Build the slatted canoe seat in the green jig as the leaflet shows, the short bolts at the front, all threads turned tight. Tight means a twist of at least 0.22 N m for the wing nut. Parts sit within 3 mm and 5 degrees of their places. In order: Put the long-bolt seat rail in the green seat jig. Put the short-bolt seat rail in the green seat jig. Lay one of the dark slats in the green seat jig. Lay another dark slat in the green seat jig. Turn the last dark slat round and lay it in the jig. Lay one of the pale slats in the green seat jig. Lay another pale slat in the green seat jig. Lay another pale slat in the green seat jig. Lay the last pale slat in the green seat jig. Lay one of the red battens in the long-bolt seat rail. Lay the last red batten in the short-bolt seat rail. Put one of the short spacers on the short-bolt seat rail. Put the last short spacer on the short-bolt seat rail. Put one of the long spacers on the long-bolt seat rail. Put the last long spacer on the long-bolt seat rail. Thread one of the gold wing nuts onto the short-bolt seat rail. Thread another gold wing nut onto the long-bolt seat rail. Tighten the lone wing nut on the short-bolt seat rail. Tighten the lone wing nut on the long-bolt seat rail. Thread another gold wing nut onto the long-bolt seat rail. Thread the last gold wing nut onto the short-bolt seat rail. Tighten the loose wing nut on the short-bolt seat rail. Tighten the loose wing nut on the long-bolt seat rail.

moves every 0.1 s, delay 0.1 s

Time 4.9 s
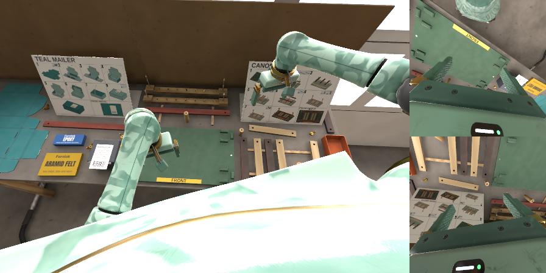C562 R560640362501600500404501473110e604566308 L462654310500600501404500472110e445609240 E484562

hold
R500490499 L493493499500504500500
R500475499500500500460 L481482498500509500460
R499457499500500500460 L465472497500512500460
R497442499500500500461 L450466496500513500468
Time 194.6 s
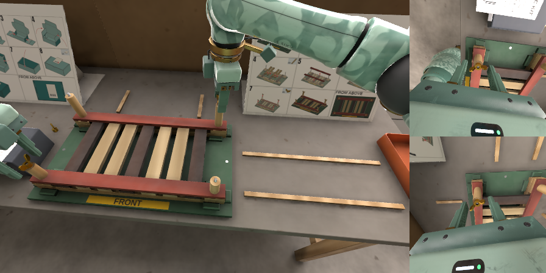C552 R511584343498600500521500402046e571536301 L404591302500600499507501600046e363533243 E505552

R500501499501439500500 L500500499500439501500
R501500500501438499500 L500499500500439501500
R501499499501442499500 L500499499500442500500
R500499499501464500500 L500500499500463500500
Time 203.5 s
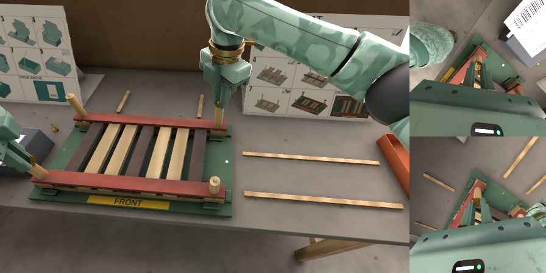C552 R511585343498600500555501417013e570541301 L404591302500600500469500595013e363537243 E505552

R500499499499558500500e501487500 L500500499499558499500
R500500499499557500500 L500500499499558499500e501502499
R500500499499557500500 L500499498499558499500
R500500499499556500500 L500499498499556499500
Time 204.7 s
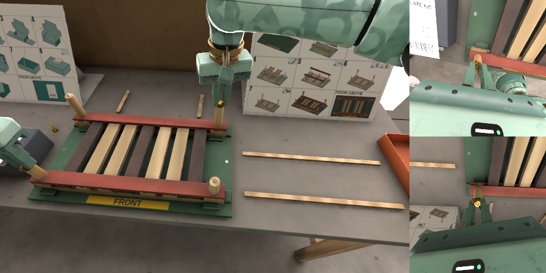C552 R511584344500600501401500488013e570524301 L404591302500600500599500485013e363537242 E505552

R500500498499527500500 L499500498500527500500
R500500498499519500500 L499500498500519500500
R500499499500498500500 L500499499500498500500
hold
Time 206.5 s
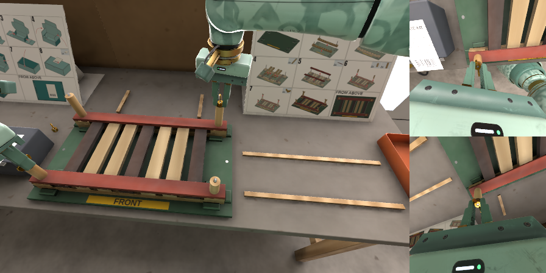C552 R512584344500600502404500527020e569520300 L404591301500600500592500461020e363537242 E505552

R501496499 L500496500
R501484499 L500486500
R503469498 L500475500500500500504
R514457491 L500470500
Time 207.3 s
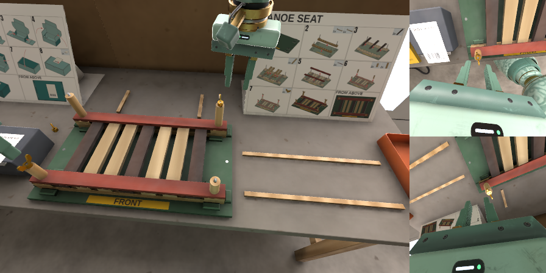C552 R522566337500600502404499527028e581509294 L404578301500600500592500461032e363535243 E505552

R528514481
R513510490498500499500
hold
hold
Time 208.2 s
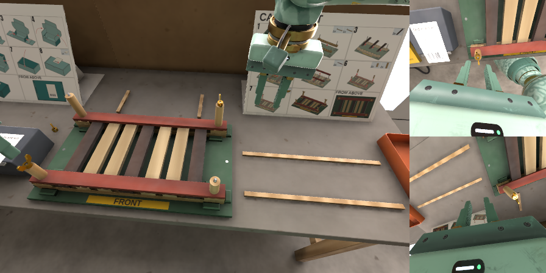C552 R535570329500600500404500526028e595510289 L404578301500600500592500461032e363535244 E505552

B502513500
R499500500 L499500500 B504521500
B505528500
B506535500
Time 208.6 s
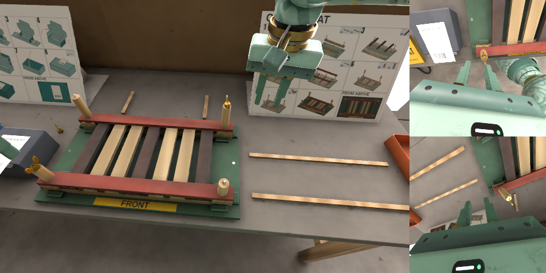C552 R535570329500600500404500526028e596510289 L404578301500600500592500461032e364535243 E505552

B506541500
B507546500
B508551500
B509555500
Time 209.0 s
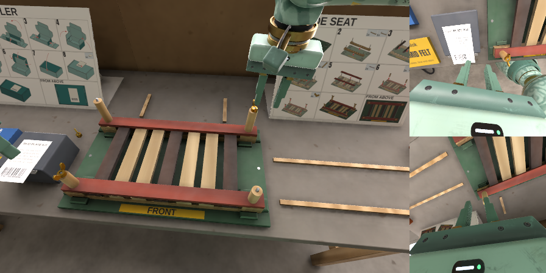C552 R535570329500600500404500526028e597510289 L404578301500600500592500461032e366535243 E505552

B510559500
B510561501
B510564501
B510565500
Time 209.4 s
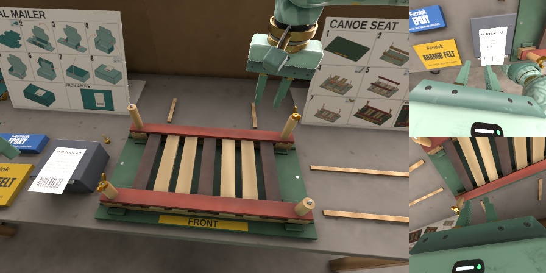C552 R535570329500600500404500526028e598510288 L404578301500600500592500461032e366535243 E505552

B511566500
B511565500
B511563500
B510561500
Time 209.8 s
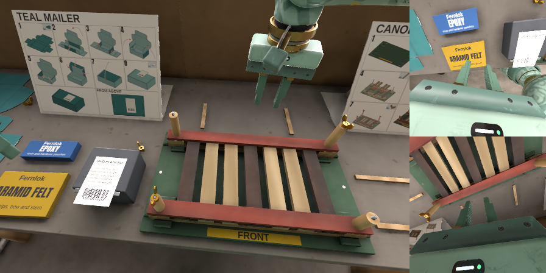C552 R535570329500600500404500526028e598510288 L404578301500600500592500461032e367535243 E505552

B509558500
B509554500
B508550500
B507545500
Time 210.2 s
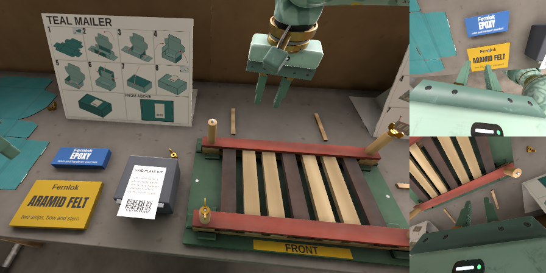C552 R535570329500600500404500526028e598510289 L404578301500600500592500461032e366535243 E505552

B506539500
B506533501
B505527500
B503520500
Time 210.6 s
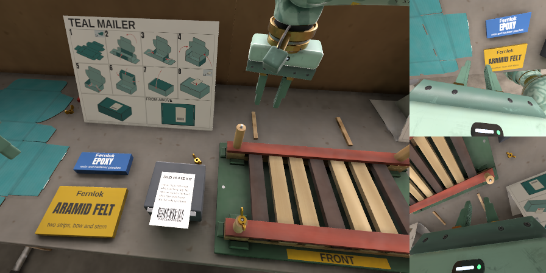C552 R535570329500600500404500526028e597510289 L404578301500600500592500461032e365535243 E505552

B502512500
hold
hold
hold
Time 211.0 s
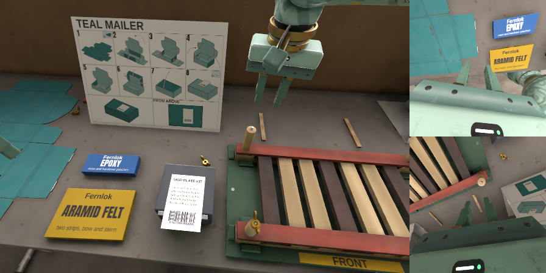C552 R535570329500600500404501526028e595510289 L404578301500600500592500461032e363535244 E505552

hold
hold
hold
hold
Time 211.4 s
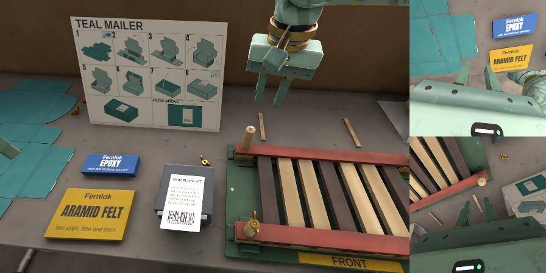C552 R535570329500600500404500526028e595510289 L404578301500600500592500461032e363535244 E505552

R492502497500492500500 L498503509500487500496
R481507494500484500500 L496508520500473500500
R468519492500480500500 L493513532500460500500
R458532489500480500500 L492516539500451501500
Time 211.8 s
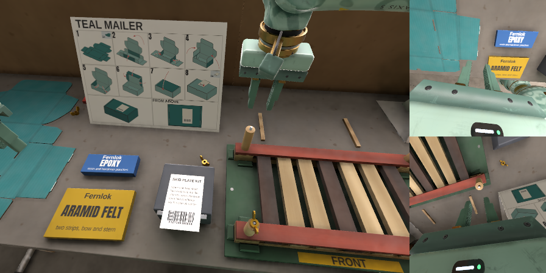C552 R530572327500600500401500512028e593511291 L403580307501600500599499486028e364535247 E505552

R453539487500481501500 L492517542501446501500
R454541487500481501500 L492517542501445501500
R458543488500478501500 L492517542501445501500
R463544489500477501500 L492516542501445501500e513498532
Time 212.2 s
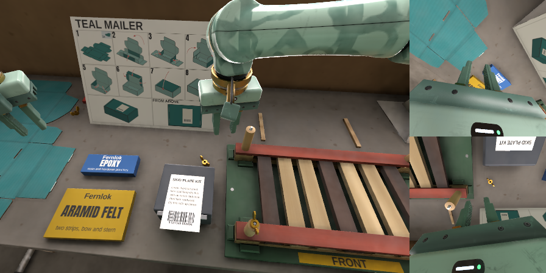C552 R511589322500600500401500483028e580521298 L399587325501600499581500559028e367535259 E505552

R476538493501484501500 L491516542501445501500
R489529496 L491516543501445501500
R497516499 L492517542501445501500
R500506499500500500500 L492516542501445502500
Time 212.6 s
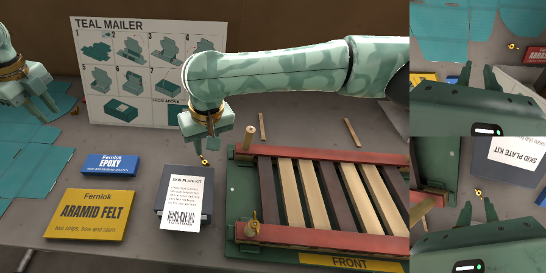C552 R502603319500600500406500465028e571533301 L395594342501600499514501599028e373535272 E505552

L491516542501445502500
L492516540501448501500
R500499500 L494513533501457501500e528502529
L496508524501469501500
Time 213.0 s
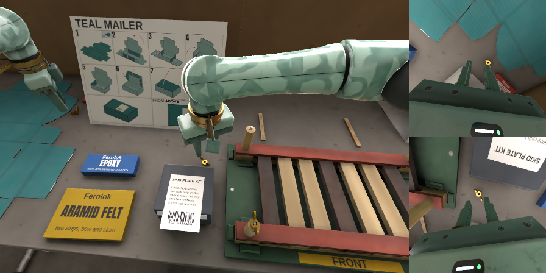C552 R502604319500600500406500465028e570534301 L392601359501600499442501581028e384537287 E505552

L498503513502483501500
hold
L499499500
hold
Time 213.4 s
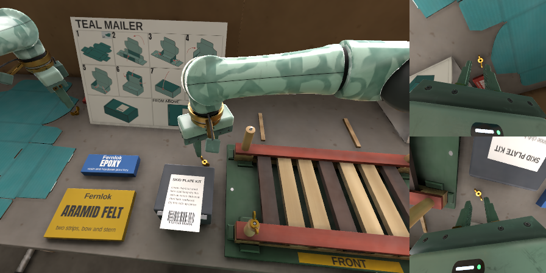C552 R502604320500600500406500465028e570535301 L391603364500600500426500567028e390538293 E505552

hold
hold
L500488499500496500500
L500476499500489500496
L500468500500473500500
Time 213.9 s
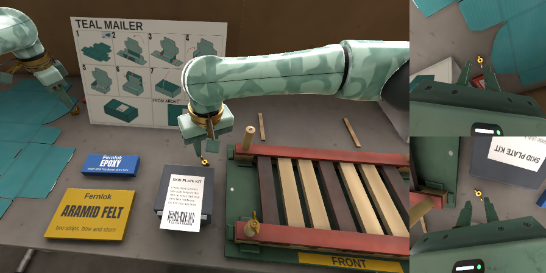C552 R502604320500600500406500465028e570535301 L391602364500600500425500566028e389537292 E505552

L499468500500458500500
L500474500500451500500
L500486499499451500500
L500510500499463500500e504498503
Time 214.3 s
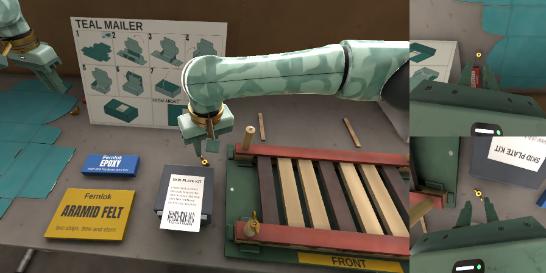C552 R502604320500600500406500465028e570535302 L391589364500600501402500519024e389531292 E505552

L500531500500478501500
L500537500500491501500
L500531499500497500500
L500517499
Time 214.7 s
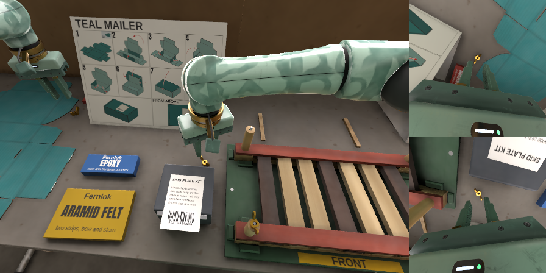C552 R502604320500600500406500465028e570534301 L391599364500600500402500482024e390533293 E505552

L500505499
hold
hold
hold
L500511503500506500500
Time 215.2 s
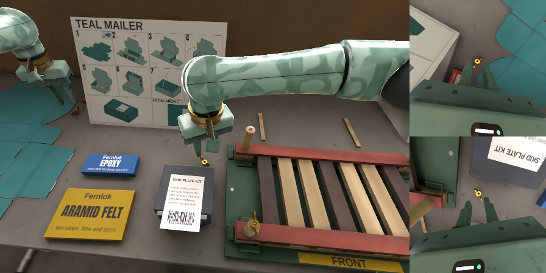C552 R502604320500600500406500465028e570534302 L391603364500600500402500481024e391535294 E505552

L499523505500510500500
L499529505500508500500
L499525503
L500515500
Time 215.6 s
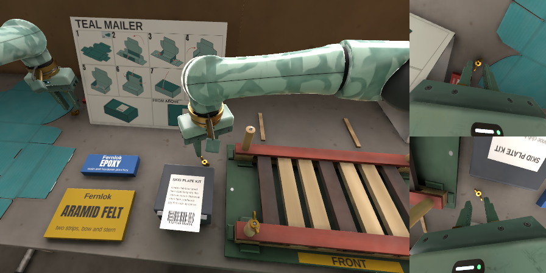C552 R502604320500600500406500465028e570534301 L390611366500600499400500490024e394540296 E505552

hold
hold
hold
L500500500
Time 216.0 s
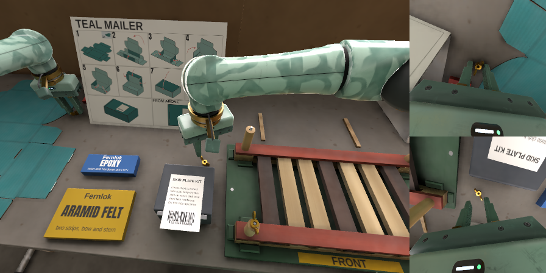C552 R502604320500600500406500465028e570534302 L390615366500600500400500491024e395543297 E505552

L500503500
L500505500
L500505499
L500505499
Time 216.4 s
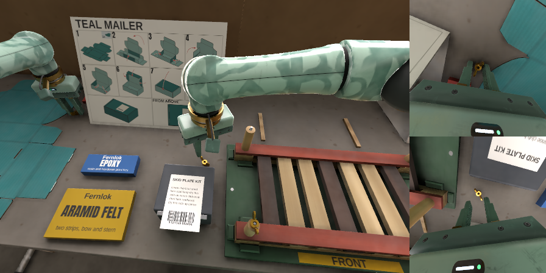C552 R502604320500600500406500465028e570534301 L390616366500600500400500491024e395543297 E505552

L500499499
hold
hold
hold
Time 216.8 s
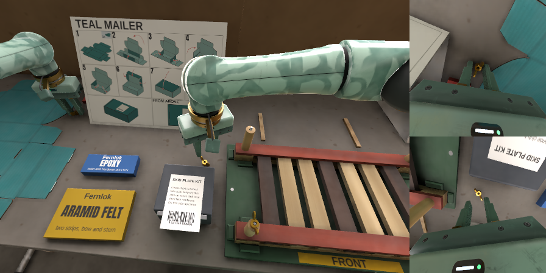C552 R502604320500600500406500465028e570535302 L390616366500600500400500491024e395543297 E505552

hold
hold
L500500500500500500476
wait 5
L501500499
hold
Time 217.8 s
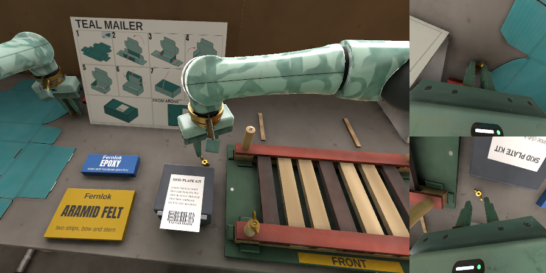C552 R502604320500600500406500465028e570535302 L390617366500600500400500491013e395544297 E505552

hold
hold
R499511498500502500500 L498486496
R499523496500504500500 L495473489
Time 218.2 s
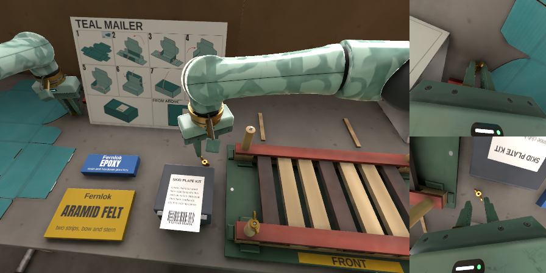C552 R502604320500600500406500465028e570534302 L390616366500600500400500491013e395544297 E505552

R499527496 L489470471
R500524497 L488474454
R500514498 L505479448500500499500
L525483452
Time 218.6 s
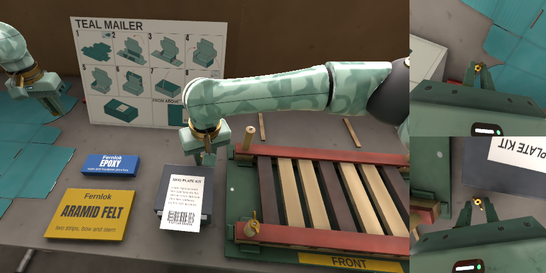C552 R502615318500600500405500468028e569541302 L387605353500600501400500491013e382536285 E505552

L532487465
L527491478
L515496490
R500500500 L505499496
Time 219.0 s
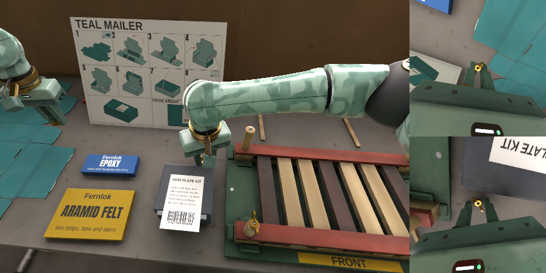C552 R502615318500600500405500468028e569542301 L398600340500600501400500491013e374534274 E505552

hold
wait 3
L501500500
hold
hold
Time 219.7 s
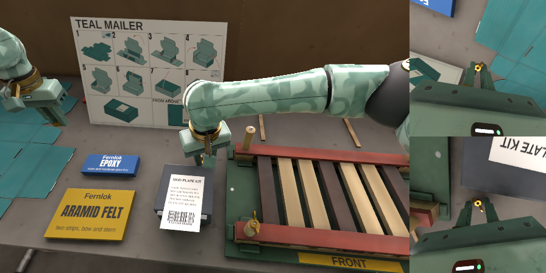C552 R502616318500600500405500468028e569542301 L399600340501600500400501491013e374534274 E505552

hold
R500500500
R500503500
R500505500
R500506499
R500505499
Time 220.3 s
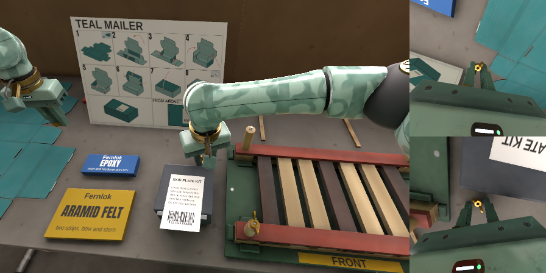C552 R502617319500600500405500468028e569543301 L399600340501600500400501491013e374534274 E505552

R500499499
hold
hold
hold
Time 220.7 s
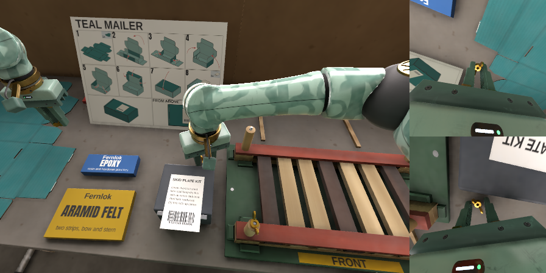C552 R502617318500600500405500468028e569543301 L399601340501600500400501491013e374534274 E505552

hold
R500500500
R500500500500500500472
hold
hold
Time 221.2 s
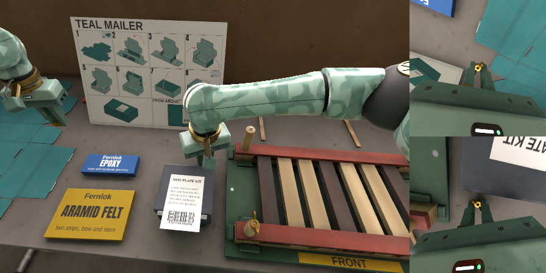C552 R502617319500600500405500468013e569543301 L399600340501600500400501491013e374534274 E505552

hold
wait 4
R500484499 L513493497
R502466499 L529486495
R507448498 L547483493
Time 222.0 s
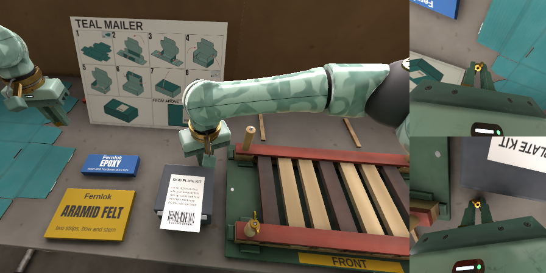C552 R502613318500600500405500468013e569541301 L403599339501600500400501491013e374533274 E505552

R515439496500499500500 L560486491
R528440493500493500500 L566488490
R542448490499485500500 L568488489500500500500
R555462486499478499500 L569489489
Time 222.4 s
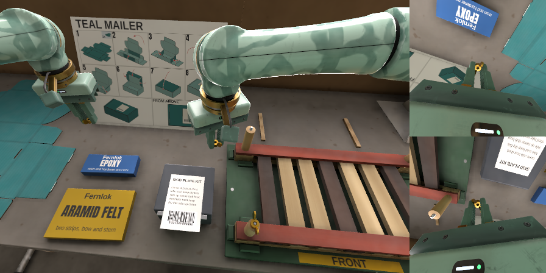C552 R510589317499600501408500462013e577526300 L427593336500600500400500491013e379530281 E505552

R563475484500475499500 L569489489e534483531
R567486483500473499500 L568489489
R569493482499472499500 L568489489
R569497479499471499500 L568490489
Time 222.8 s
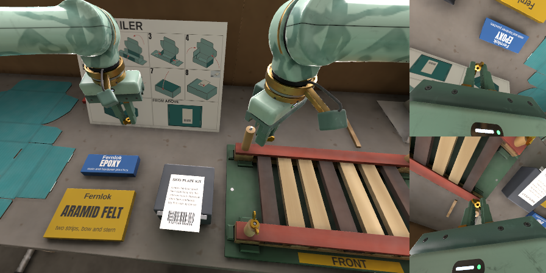C552 R536580310499600501427500431013e601521289 L456589332500600500400500491013e393523294 E505552

R568499476500471499500 L568489490
R567501473500472499500 L568489490
R566502471500473499500 L568489489
R564504469499474499500 L568489489
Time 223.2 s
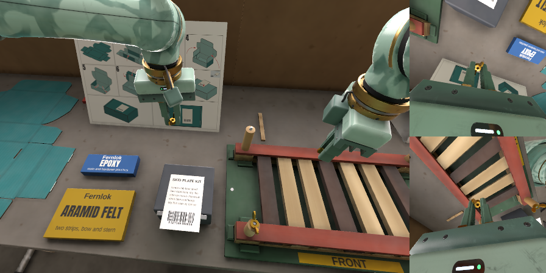C552 R564579300499600501461500408013e625528268 L485584328500600499400500491013e415517305 E505552

R564505467499475499500 L568489490
R563506466500476499500 L567489490
R562507464500477499500 L564490490
R561508462500478498500 L552492492
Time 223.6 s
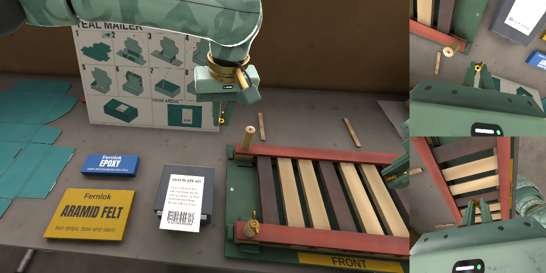C552 R590582287499600501495501400013e638534238 L513580324500600499400500491013e441513308 E505552

R560508461499479498500 L536494495
R558509461499478499500 L518499498501500499500
R556509462499479499500e485509436 L506503500
R545508469500483499500 L500504500
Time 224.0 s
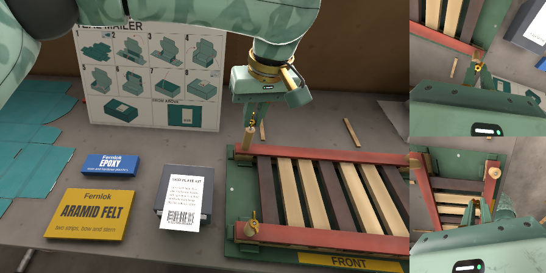C552 R614585271499600500526500403013e637536206 L527579322500600500400500491013e457513307 E505552

R532506477500487499500
R518506487499492499500
R507506496
hold
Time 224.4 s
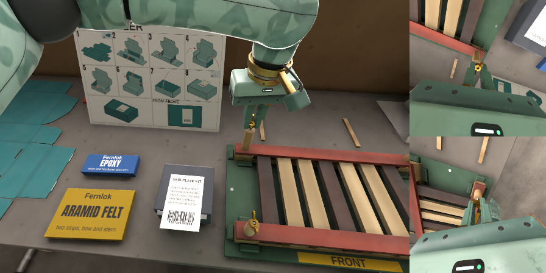C552 R626588263500600500541500409013e633540192 L527580322501600500400501491013e457514307 E505552

hold
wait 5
L499499500
hold
hold
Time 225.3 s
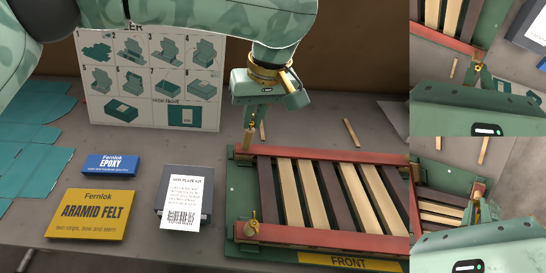C552 R626589264500600500541500409013e633540192 L526580322501600500400501491013e457514307 E505552

hold
R499500499 L500500500
R498501498 L502501502
R497502498 L502502503
R498503499 L501503501
R499503499 L500504500
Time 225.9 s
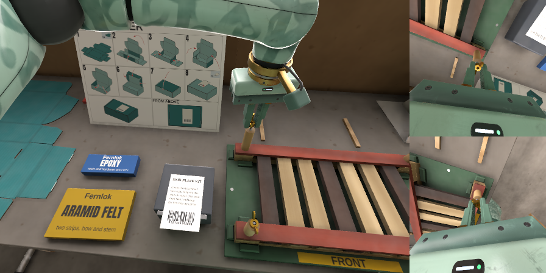C552 R625590263500600500541500409013e633540192 L527580323500600500400500491013e457515307 E505552

R500503499 L500505499
R500502500 L500504499
R500502500 L500504500
L500503500
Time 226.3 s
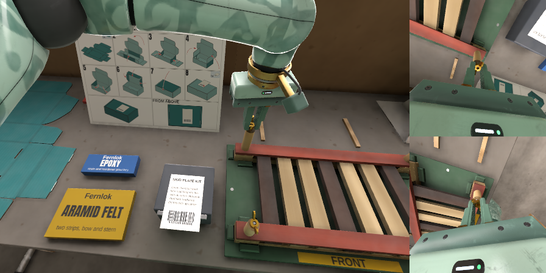C552 R625591263500600500541500409013e633540192 L527582323501600500400501491013e458516307 E505552

R500501500
hold
L500502500
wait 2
L500501501500500501500
R499501501 L501501502
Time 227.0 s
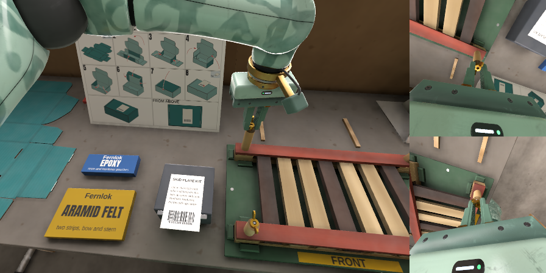C552 R625591263500600500541500409013e633540192 L527582323501600500400501491013e458516307 E505552

L501502503
L500501501
R500501500 L499501500
R501501500 L499501499
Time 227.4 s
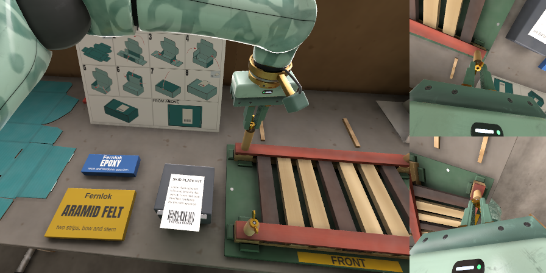C552 R625591263500600500541500409013e633540192 L527582324500600500400500491013e458516307 E505552

R501501501
L501502498
R501501502
R500500501 L502501499
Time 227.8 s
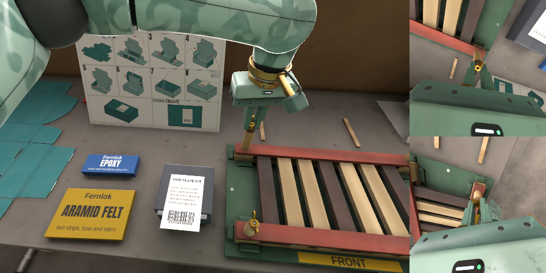C552 R625591263500600500541500409013e633540192 L527582323500600500400500491013e458516307 E505552

R499500501 L502501500
R498500500 L501500502
R497500499 L500500502
R498501498 L499501502
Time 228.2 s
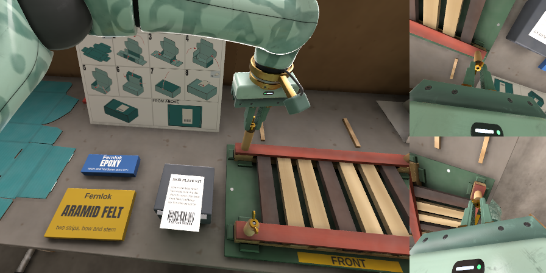C552 R625591264500600500541500409013e633540192 L528583323499600500400499491013e459516307 E505552

hold
R499501500500500501500 L499501501
L499500500
hold
